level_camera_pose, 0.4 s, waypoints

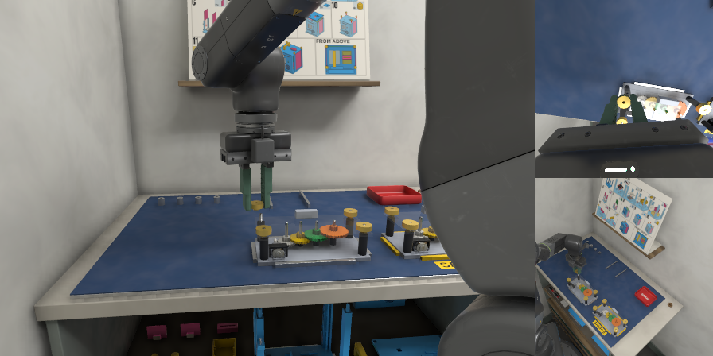R -20 184 548, 0 100 0, 94 0 35, 22. Base. Camera 1074, 0 25 97, 100 0 0
R495546387500600500594500535022 B500500500

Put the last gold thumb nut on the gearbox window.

R497547387500600499590500543000
